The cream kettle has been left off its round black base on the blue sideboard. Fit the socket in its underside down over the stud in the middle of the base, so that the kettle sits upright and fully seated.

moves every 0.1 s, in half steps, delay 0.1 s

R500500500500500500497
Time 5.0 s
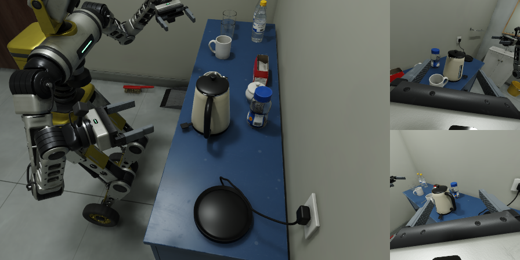C548 R466620375585510553553491416110e386678357 L485628508547512412412505454110e409672568

R507504503496498501500
R518508509489496502494
R538516521479494504500
R555526533466492506491
R571534546453488509500
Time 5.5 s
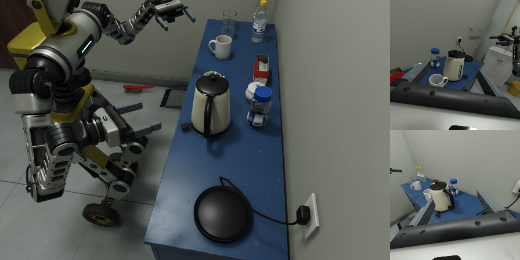C548 R474624380581521554558479421092e390673352 L485628508547512412412505453110e409672568

R584540557447484511491e567432456
R586544565443484512500e588434473
R581546571442484510490e600442496
R571546578442484510500e608452517
R564548582440484511493e611458537
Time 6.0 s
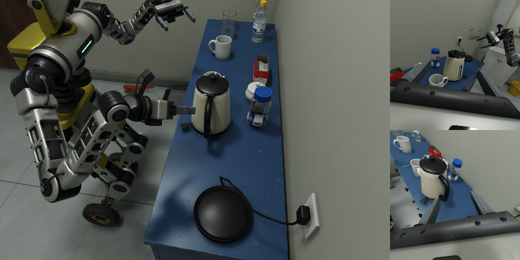C548 R495636398570556545572451450073e413657348 L485628508547512412412505453110e409672568

R552546578443484512500e601462548
R539542570449486510500
R525532553461488507500
R515520533474492505500
R508510516487496502500
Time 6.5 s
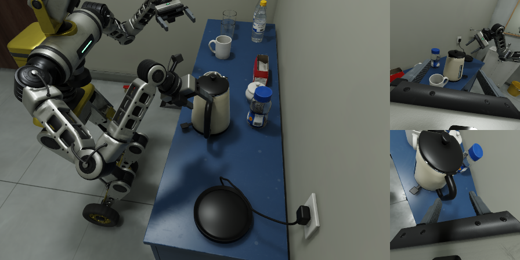C548 R505646414560576525580443482066e433649359 L485628508547512412412505453110e409672568

R504504507496498501497
R499502503500500500500
hold
R500500500
hold
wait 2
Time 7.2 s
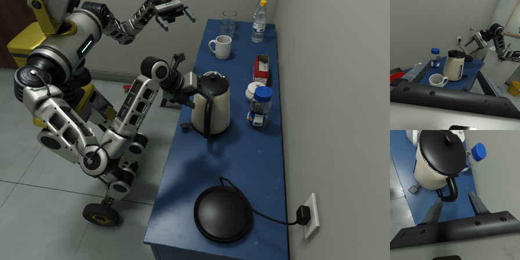C548 R505647415560577524580443483063e434648359 L485628508547512412412505454110e409672568

R504508502
R512518507500500500494
R524532511
R532544515500500500485
R538552518
R540554521500500500493
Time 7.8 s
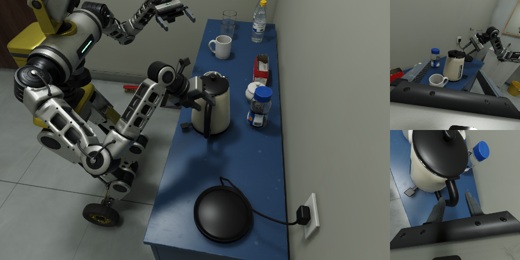C548 R511655418560577524580443483048e435652363 L485628508547512412412505453110e409672568

R533544521
R525530519500500500495
R517516518
R509508513
R504502509
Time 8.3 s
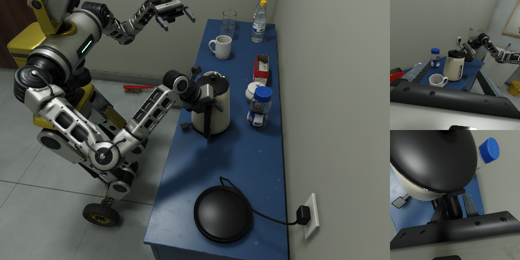C548 R518664423559577524580443483036e437654368 L485628508547512412412505453110e409672568

R501502509502500499464
R500500507
R501498502
R500496500
hold
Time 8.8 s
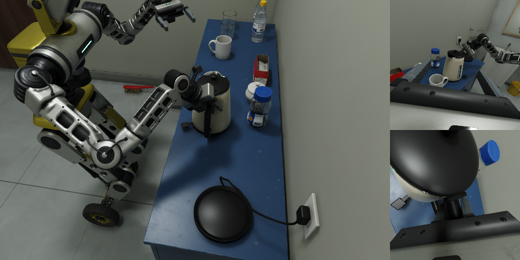C548 R519664424560577524580443484025e437654368 L485628508547512412412505454110e409672568

hold
R500494500
R500490500
R500486500
R501474497503500501500
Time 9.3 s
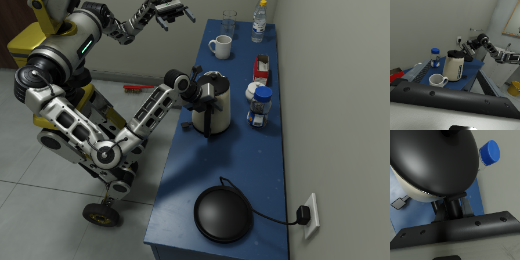C548 R519664424560577524580443484025e438654368 L485628508547512412412505454110e409672568

R500464493504500499500
R499452484508500497500
R499448474e497490488
R499446462
R499452462508502497500
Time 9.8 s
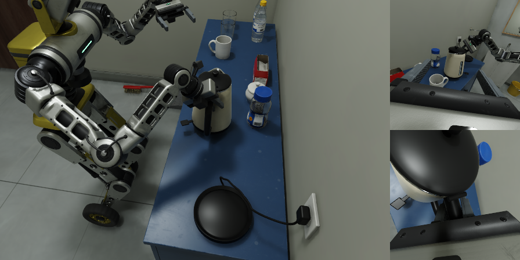C548 R519655419559577523581443485025e439649366 L485628508547512412412505454110e409671568

R497464471
R498478482
R498486494
R499488498509500499500
hold
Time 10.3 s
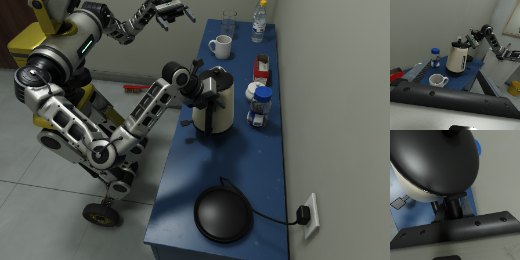C548 R519650413560577523580442484025e438647364 L485628508547512412412505454110e409672568

R496492501509500499500
hold
R496492501507500500500
R491490494507502500500
R486490483507504500500
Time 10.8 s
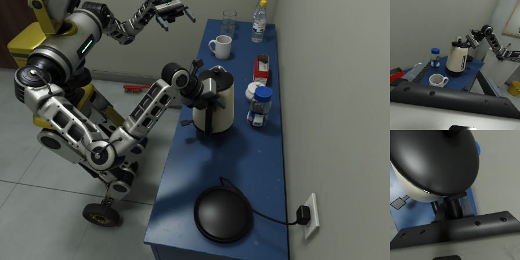C548 R519650413560576525580443483025e437648363 L485628508547512412412505454110e409672568

R475490466507506500500
R466490453506510498500
R457488435504514499500
R450488421504516499500
R446490411504518499500
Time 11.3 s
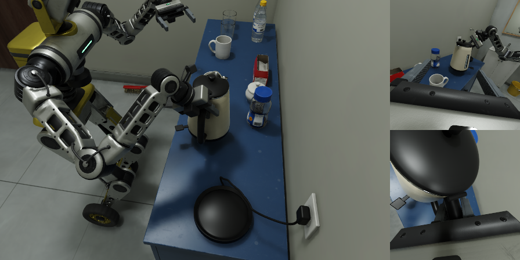C548 R511649400562576519578443475025e427648353 L485628508547512412412505454110e409672568

R445490410506518498500e432502452
R447490410506520498500
R449492409504520499500
R453494404503520498500
R458494401503520498500
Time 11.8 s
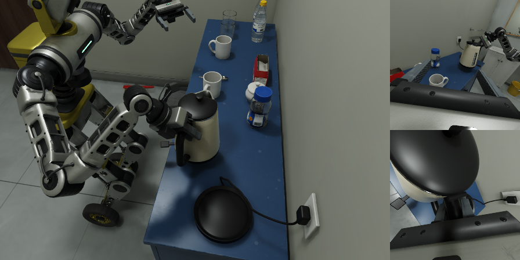C548 R497649375564577508573443462025e407647340 L485628508547512412412505454110e409672568

R464494399503520498500
R471494399504522499500
R484494400505522497500
R500494402505520497500
R517496410505520497500
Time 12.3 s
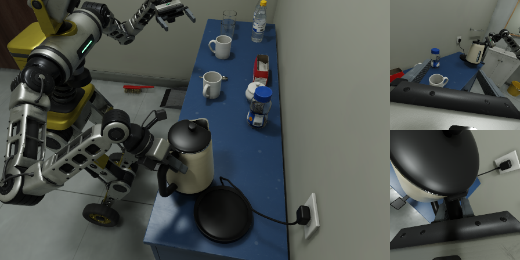C548 R491651347564576495565443449025e393641334 L485628508547512412412505454110e409672568

R532496421505520497500
R546496438505520497500
R554494455507518496500
R554494473507514496500
R549492487506510494500
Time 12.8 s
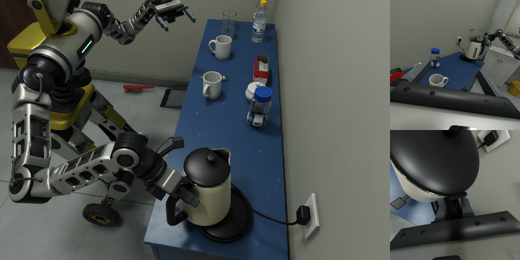C548 R502653328562577484555443439025e405643337 L485628508547512412412505453110e409672568

R537490497506506494500
R527488504506504494500
R516488506505504497500
R511488505
hold
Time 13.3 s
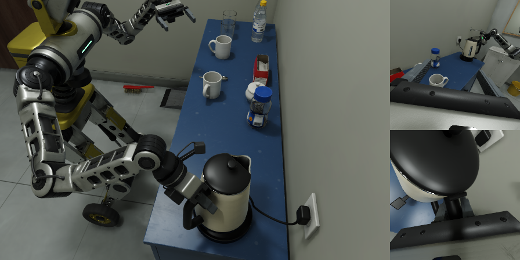C548 R510653327560578480551444435025e413643341 L485628508547512412412505453110e409672568

R501488504504500492500
R498490504504500492500
R497490502504500492500
hold
hold
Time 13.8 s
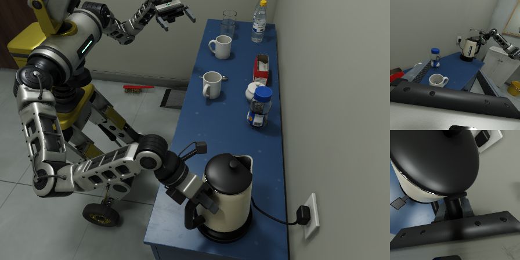C548 R510653327561576480550442436025e412643340 L485628508547512412412505454110e409672568

hold
hold
R499488506
R500486507
hold
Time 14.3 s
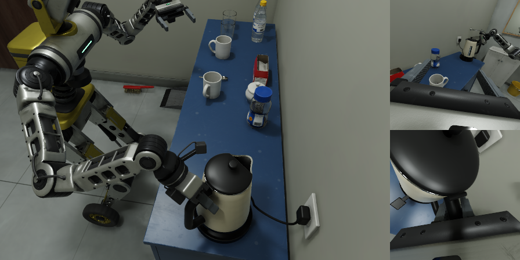C548 R511653327561576480550442436025e412643340 L485628508547512412412505454110e409672568

R498488504
hold
hold
R499494503
R498500501504500492500e499514503
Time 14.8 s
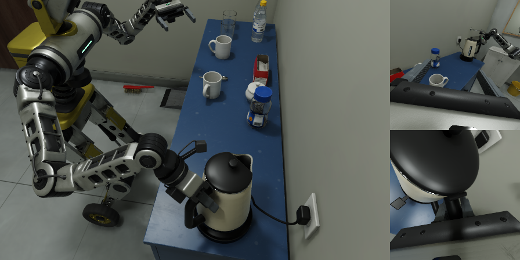C548 R511653327562576480550442436025e412643340 L485628508547512412412505454110e409672568

R498510501
R498516501506500494500
R498514501
R498512501507500496500
R499508503
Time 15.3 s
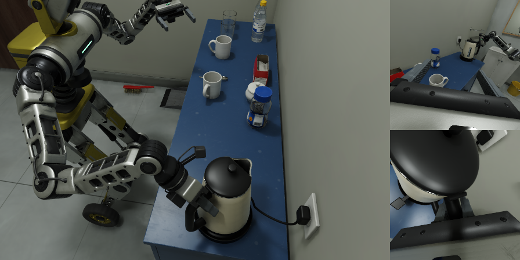C548 R511658327563575480550442435025e410647341 L485628508547512412412505454110e409672568

R498506504
R498502504
R498504504505500497500
hold
hold
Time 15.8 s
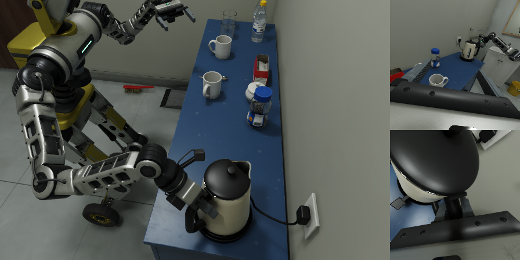C548 R511660327563575480549442435025e410647341 L485628508547512412412505454110e409672568

R501510502501500502510
R501508502501500502511
R501506502
R499498498
R494496499
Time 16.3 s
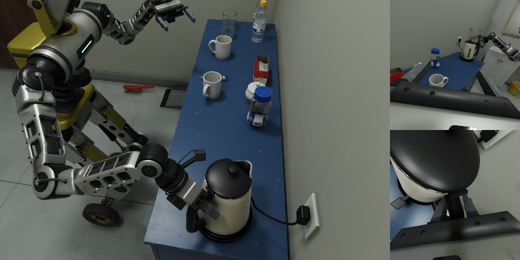C548 R511661327563576481549442435036e410647341 L485628508547512412412505454110e409672568

R489494498500500500510
R480486499
R471476500500500500511
R457460504
R448448508500500500515
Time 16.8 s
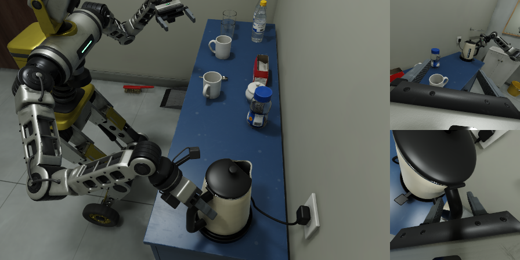C548 R505656327563575481549442435057e404645338 L485628508547512412412505454110e409672568

R441444513
R440444518501500502519
R438444527
R440446533500500500514
R446454534
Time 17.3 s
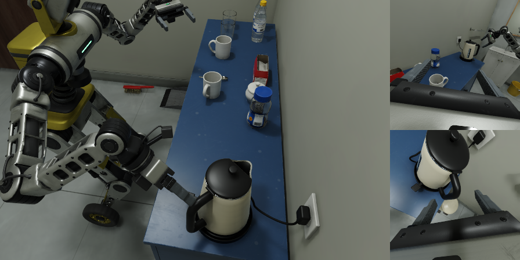C548 R489641332563575480549442435103e393637333 L485628508547512412412505454110e409672568

R454462528501498502505
R466474520
R478484514
hold
R498498501
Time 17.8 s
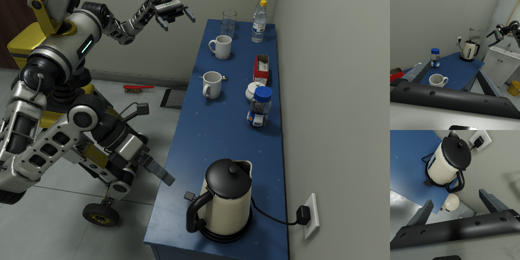C548 R480633338563575481550442435110e389633332 L485628508547512412412505454110e409672568

hold
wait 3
R501502497
hold
hold
hold
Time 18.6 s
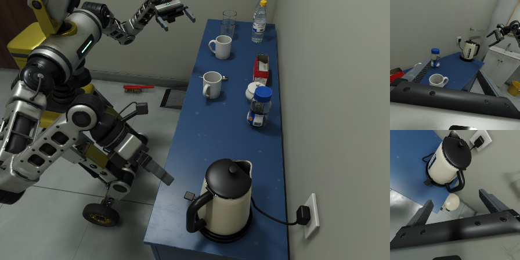C548 R480633337563576481550443435110e388633332 L485628508547512412412505454110e409672568

hold
hold
hold
hold
hold
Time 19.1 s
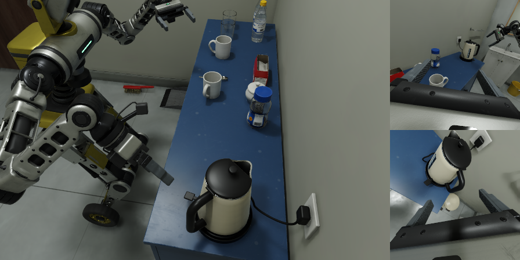C548 R480633337563576481550443435110e388633332 L485628508547512412412505454110e409672568

hold
hold
hold
hold
hold
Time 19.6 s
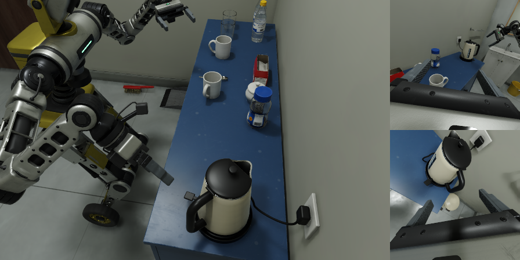C548 R480633337563576481550443435110e388633332 L485628508547512412412505454110e409672568

done
